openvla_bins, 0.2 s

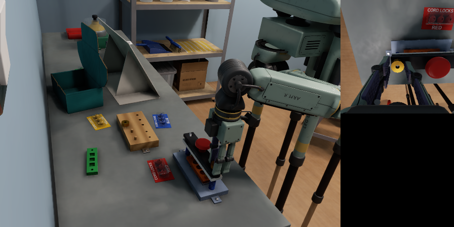R 125 130 770, -7 85 51, -34 -51 79, 33. Base. Camera 611, 7 -86 -51

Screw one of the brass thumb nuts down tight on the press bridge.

128 128 128 128 129 128 77 128 128 128
